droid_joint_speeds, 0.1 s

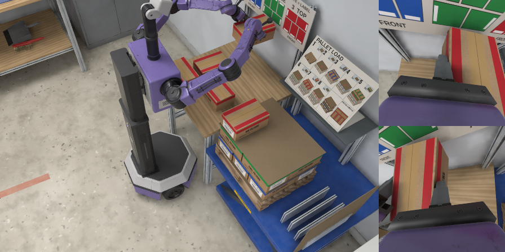R joints 118 16 68 65 93 57 26, 705 -11 387, 58 35 -74, 21 -94 -28, 0. L joints 108 34 84 81 46 70 35, 725 147 388, 79 -6 -61, -5 -100 4, 0. Torso joints 682. Base. Camera -351 -1325 1705, 24 55 -80, 90 -43 -2

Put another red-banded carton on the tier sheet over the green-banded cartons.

[0.00, 0.00, 0.00, 0.00, 0.00, 0.00, 0.00, 1.00, 0.00, 0.00, 0.00, 0.00, 0.00, 0.00, 0.00, 0.99, 0.000, 0.000, 0.000, 0.00]
